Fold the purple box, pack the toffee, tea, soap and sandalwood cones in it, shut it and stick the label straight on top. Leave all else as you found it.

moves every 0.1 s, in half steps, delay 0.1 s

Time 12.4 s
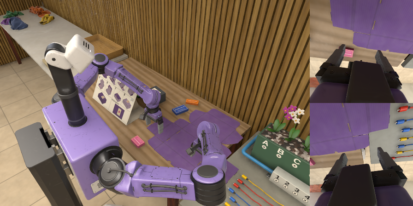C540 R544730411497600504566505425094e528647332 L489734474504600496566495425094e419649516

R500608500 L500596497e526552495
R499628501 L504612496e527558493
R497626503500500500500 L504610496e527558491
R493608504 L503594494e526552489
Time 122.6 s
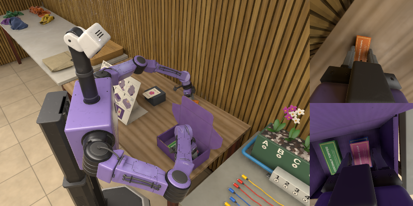C540 R537754444525595519560500420063e507683353 L557760562529595491469500405039e467672549

R502396487499506501500e507446482 L496400479500494500500e465446530
R504378466496514507500e505436470 L490376455500490500500
R512396420493530518500e495438449 L486360433500486500500
R518432374488546528500e484448432 L483358416500484500500
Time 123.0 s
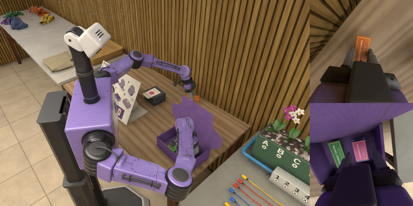C540 R538739441524596517557500418063e508676351 L556744558530595492473500404039e462665553

R524464343487558535500e473458417 L482358406499482501500
R525480335485562536500e470462423 L481360402499480501500
R521486355485556534500e472474436 L481360402499478501500
R515490386488544528500e477482453 L478362402500478500500
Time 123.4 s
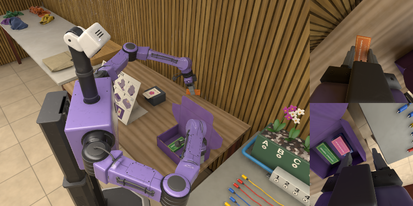C540 R542732414508600504526502403063e503667336 L553719541531595495484500401039e454651556

R509492428493528518500e488486476 L478366399499478501500
Re493492487 L475370393499478501500
L471378386500478503500
L467384379501480501500
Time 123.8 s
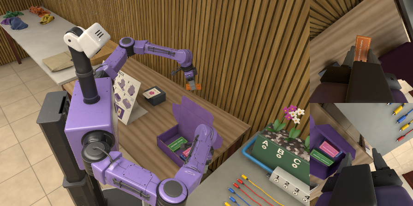C540 R543731406500600501514501401063e502666333 L550700527532595498495500400039e453645555

L462394371501480501500
L459402365500480500500
L456410362499478501500e519426448
L453414359499478501500e521424438
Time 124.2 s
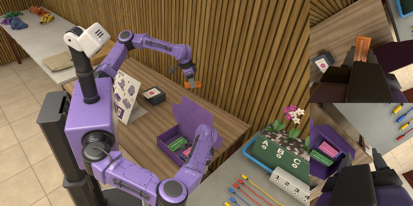C540 R543731406500600500513500401063e502666333 L544683507532595502507500400039e454633550

L453416356499478501500e521420427
L453420356499478501500e520416417
L451430353501478501500e516418407
L449450355500476500500e516424401
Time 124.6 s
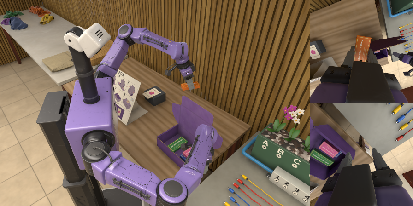C540 R543731406500600500514500401063e502666333 L537670484531595506519500402039e457620540

L450504370500472500500e519444410
L454564397499468501500e523464425
L464618437499470501500e531490448
L472648471499474501500e537510470
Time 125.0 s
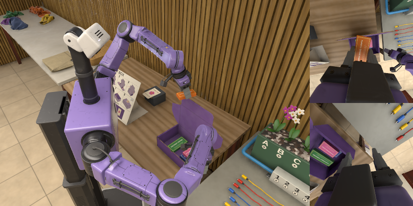C540 R543731405500600500513500401063e502666333 L529671464529595511535501406039e460610525

L479664493497478500500e544524480
L480670502499480499500e550530480
L480672505499480499500e554536473
L480670505500480500500e560542467
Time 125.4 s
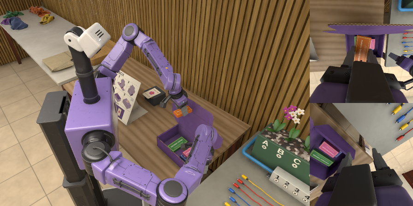C540 R543731406500600500514500401063e502666333 L525700462527595515548500412039e469613518

L483668505499480501500e563548459
L483662505499482501500e563554456
L486638505499484499500e555550459
L487608504499488499500e543544467
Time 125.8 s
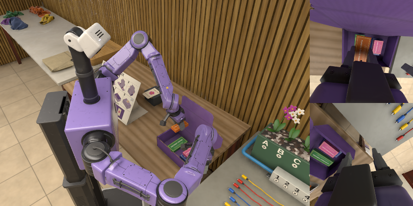C540 R543731405500600500514500401063e502666333 L523723463525595518556501417039e477619513

L491566503e527530479
L496534501
hold
hold
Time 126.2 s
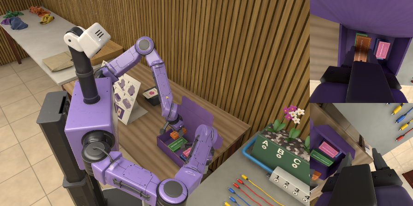C540 R543731405500600500514500401063e502666333 L522734463525595518560500420039e482625509

hold
hold
L500526500
L500554500500498500500
L499582501e533548477
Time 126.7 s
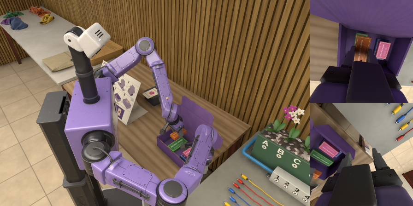C540 R543731405500600500514500401063e502666333 L522736463525595518560500420039e483625509

L499594501e536560477
L499588501e532558481
L497572500500500500514e524548482
L499544499
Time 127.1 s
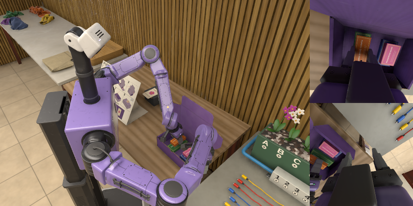C540 R543731405500600500514500401063e502666333 L522750464524595519561500421039e488633505

L499522499
hold
hold
hold
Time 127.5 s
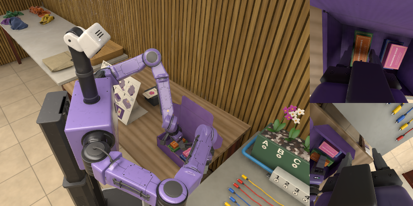C540 R543731405500600500514500401063e502666333 L522754463524595519561500421053e490637503

R507480490506486494480 L500472500
R515458478512472489500 L500440500
R523426461522452482500 L500398497500504500500e463434530
R528404451527436477500 L499368493500510500491e451424541
R531388443532424472500 L500352477500532500500e444428551
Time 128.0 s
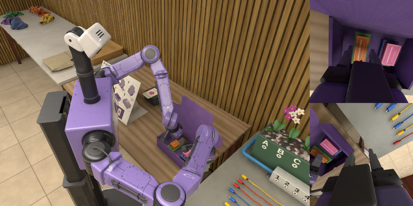C540 R545726403504600506526505404043e498665328 L522747463525595519560500420053e487632505

R532380441533418471500 L504346460500556503500e444438554
R534378440535416470500 L505348448501576504500e449456557
R534376440535416470500 L508348442501588504500e455472557
R532374438536416471500 L514352445503592503500e463488557
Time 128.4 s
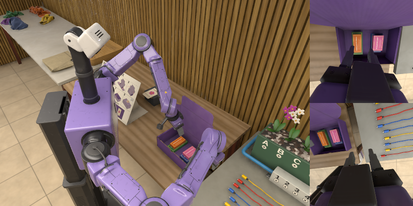C540 R550705392512594531570514430043e486663314 L522720457528595510534500406044e477620516

R531374440536416471500 L521356452501594504500e472502555
R528376440536416471500 L533360468501594504500e482516553
R527382441533420471500 L546366484501596504500e491526548
R522400451529432475500 L562374507501596504500e501536544
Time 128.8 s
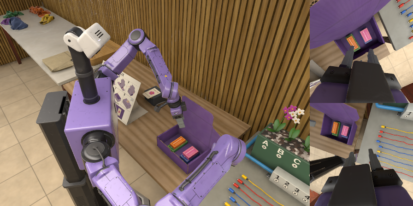C540 R555687384508586551593512466043e483662311 L525700450528596498489501401044e473620522

R516420462523448481500 L577388526501596504500e511544534
R510450476516468488500 L592410544500594503500e522552523
L603436559500594503500e532558508
R501492496503494497500 L610466569500594503500e544564491
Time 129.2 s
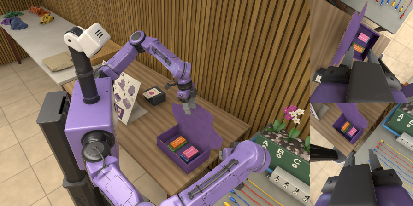C540 R558673376499577564600502499043e485661313 L536681452522597486440501420044e474627528

L616490574501594504500e550564471
L617510579501592504500e560568450
L616524580500588503500
L598528570500576503500
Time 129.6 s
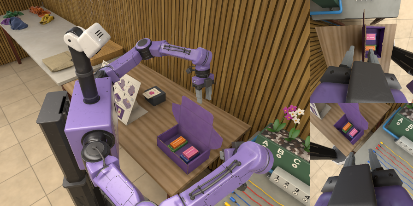C540 R558672376498576565600501501043e485661314 L554676463510597478408500460044e482636525

L574526557500560500500
L545518535500538500500
hold
L507506507
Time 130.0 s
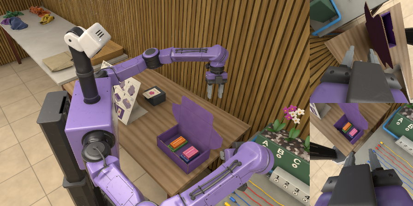C540 R558672376498576565600501501043e485661314 L567680473499597475400498496044e490643513

hold
hold
hold
hold
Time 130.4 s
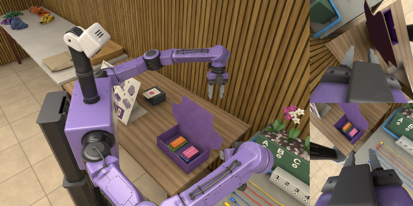C540 R558672376498576565600501501043e485661314 L568681474499597475400498499044e490644511

R501500501 L500500503
B500500503
B501500511
B501500521
R500500506 B502500529
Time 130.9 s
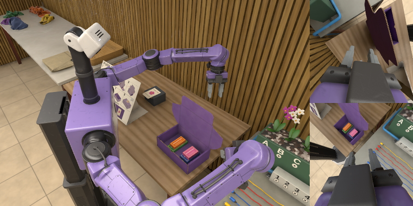C540 R559672379497576565600501503043e487661315 L567681477499597476400498497044e489644512

B503500537
R499500504500498500500 L499500504 B503500545
R500500503 B503500552
B504500558
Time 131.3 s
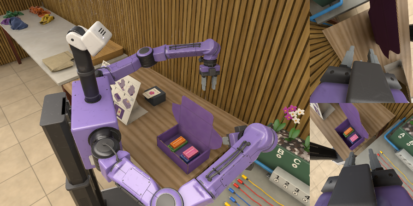C540 R565672397489576564599501515043e500661323 L562681495502597476401498485044e481644520

B504500563
R500500503 L500500503 B504500569
R500500503 L499500501500498500500 B505500574
B506500577
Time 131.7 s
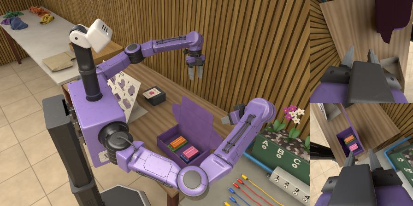C540 R570672427477576560594501535043e519661342 L548681523507597477406498466044e464644531

B505500580
L499500501 B505500583
B506500585
R497498500 B506500585
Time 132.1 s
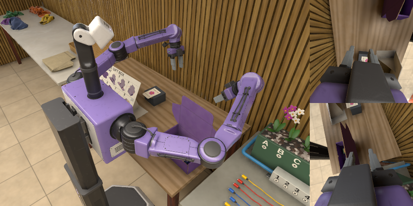C540 R568672466463576553583501556043e539661370 L523681553512597479417498444044e441644541

B506500584
B505500583
B505500581
B505500578
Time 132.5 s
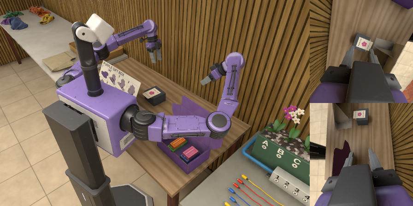C540 R556672503451576542566501575043e552661403 L491681577517597483434498425044e414644545

B506500574
B505500570
B504500564
B504500557
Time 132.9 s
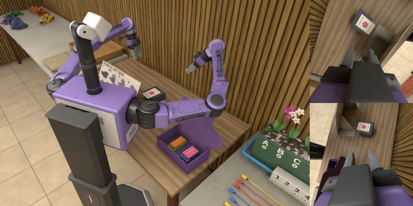C540 R539672533443576531549501587043e556661435 L459681591521597487451498413044e390644543

B504500550
L503498497 B503500544
R503500497 B502500537
B502500528
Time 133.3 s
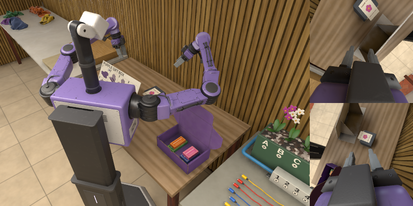C540 R522672551439576521535501594043e554661461 L435681596522597490466498406044e372644537

B502500519
B501500511
R504500499 L504500499500502500500 B498500506
B490500511
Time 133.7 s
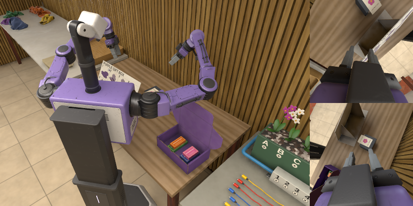C540 R517672556438576519531501595043e553661466 L428681597523597491470498405044e368644535

R501498496 B477499524
R494496494 L494496494 B463499539
L489492491 B452498549
R490492490 L490492490 B444497557
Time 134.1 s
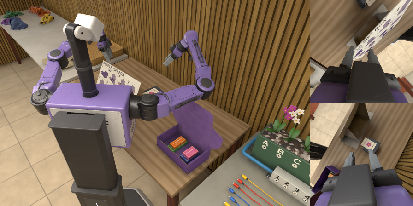C540 R502673552436576512520502598043e547661466 L409681583523597493479498402044e355644515

B439497564
B438497564
L503500500 B441497563
B447497557
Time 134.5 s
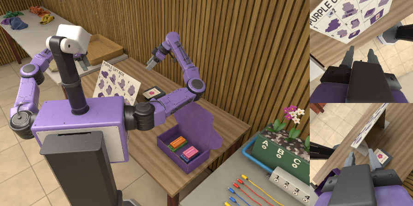C540 R478672540435576501503501600043e539661465 L381681555525597497496498400044e342644485

B456498547
L501502504 B468499533
R504504507 B482500518
L507504510 B494500504
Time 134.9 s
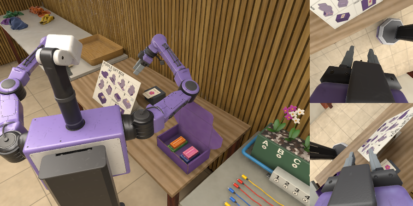C540 R462671528436576493491501600043e531661462 L364680531525597501509499400044e333644453

R507506510 L507506510 B500500494
B500500484
B499500474
R503496492 L503496494 B498500464
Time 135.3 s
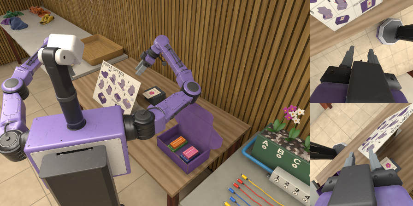C540 R468673528436576495494502600043e532661459 L369681534525597499506498400044e335644453

L504496496501500501500 B497500455
R504500499500502500500 B496500446
L503500503 B496500438
R503500500 B496500432
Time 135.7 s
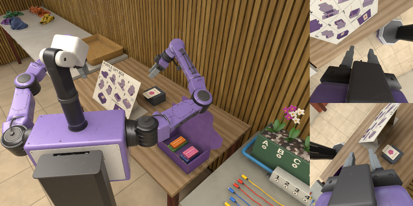C540 R488672518436576504508501600043e542660442 L392681538524597497491499400044e345644463

L501498499 B495500428
B495500424
B495500420
L501500499 B495500417
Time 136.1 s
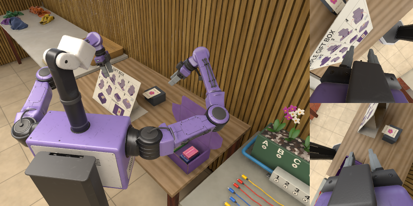C540 R517672498438576519530501595043e552660414 L428681539523597491470499405044e365644475

R501500499 B494500417
B495500418
B495500420
B495500423
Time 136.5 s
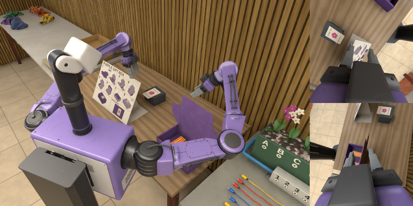C540 R543672469445576533553501585043e557660379 L466681531520597486448499415044e390644484

B495500428
B495500433
B496500439
R497498503 B497500447
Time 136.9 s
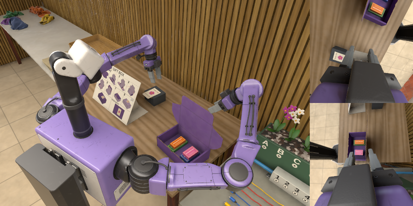C540 R560672436454576545571501571043e551660341 L500681514516597482429499429044e417644486

L497498503 B497500456
B497500465
R497500503 L496500504 B498500474
R497500503 B499500484
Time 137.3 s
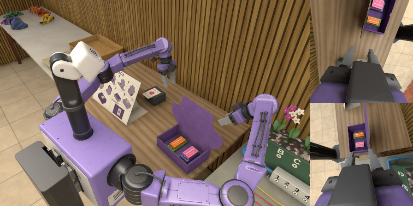C540 R565672421459576550578501563043e547660329 L513681504514597481423499437044e427644485

R499500504 L497500503 B499500493
R499500504
L497500503
hold
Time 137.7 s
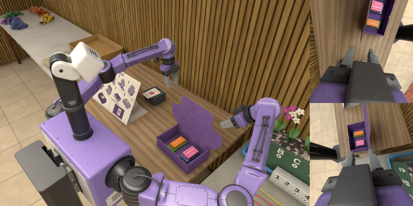C540 R566672418460576550579501561043e546660325 L515681503514597480421499438044e430644485

hold
hold
R507526502 L504524496
R514556506 L506552492500502500500
